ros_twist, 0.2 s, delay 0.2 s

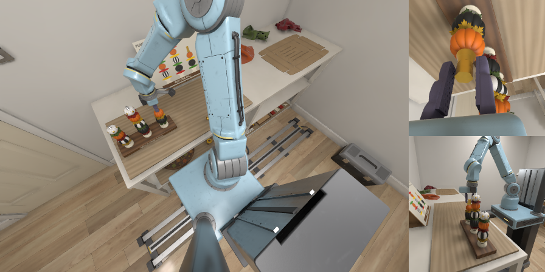R 455 92 193, 0 0 -100, -98 18 0, 27. Camera -8 148 702, 37 -27 -89, -58 -81 0

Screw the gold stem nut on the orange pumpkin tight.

twist: {linear: {x: 0.015, y: -0.026, z: 0.000}, angular: {x: -0.02, y: 0.01, z: 2.00}}
gripper: {position: 0.027}
